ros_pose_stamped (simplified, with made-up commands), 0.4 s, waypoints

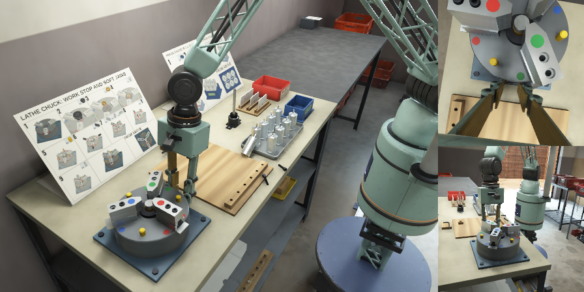R 563 637 37, 0 17 -99, 100 2 0, 38. Base. Camera 94 1133 701, 45 -67 -58, -83 -56 1
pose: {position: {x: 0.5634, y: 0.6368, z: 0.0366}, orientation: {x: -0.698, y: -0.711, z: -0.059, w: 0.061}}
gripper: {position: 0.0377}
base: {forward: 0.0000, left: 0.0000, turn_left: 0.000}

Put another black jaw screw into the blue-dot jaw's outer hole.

pose: {position: {x: 0.5643, y: 0.6249, z: 0.0513}, orientation: {x: -0.708, y: -0.702, z: -0.055, w: 0.056}}
gripper: {position: 0.0322}
base: {forward: 0.0000, left: -0.0001, turn_left: 0.000}
